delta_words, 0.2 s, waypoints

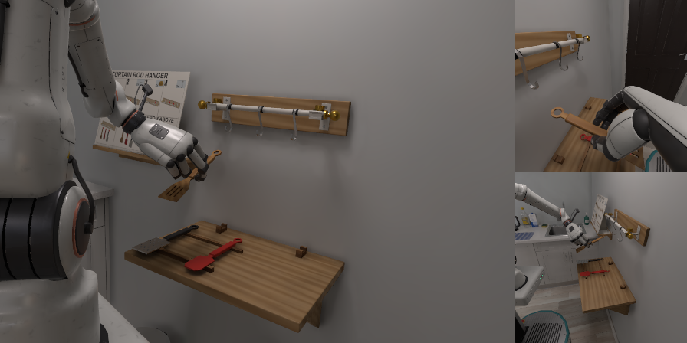R -163 200 911, 31 77 56, 87 0 -49, 16, tips 21 47 176, 34 84 178, 9 84 177, -15 61 80, -31 59 72. Base. Camera 448, 1 20 98, 100 -7 0

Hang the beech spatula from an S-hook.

R right 7 up 50 away 3 tipaway 5 cw 1 tipright 3 close 15t504525491i497486495m499490495r500500500l501500500 B500500500
